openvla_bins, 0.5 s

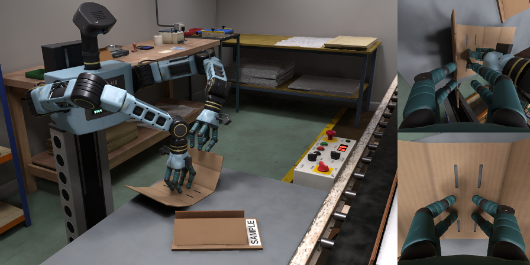R -65 188 1439, 2 93 36, 65 -28 71, 27, tips 19 -21 131, 19 23 131, -19 22 131, -19 -20 131. L 6 50 1476, -30 95 -3, -58 -21 -79, 26, tips 18 21 131, 19 -21 131, -19 -21 131, -19 21 131. Base. Camera 708, -2 -93 -36

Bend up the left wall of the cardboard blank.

128 128 128 128 128 128 78 128 128 128 128 127 128 128 127 128 128 128 128 151 144 163 105 122 147 59 128 128 128 128 128 129 128 127 129 128 128 128 128 128 128
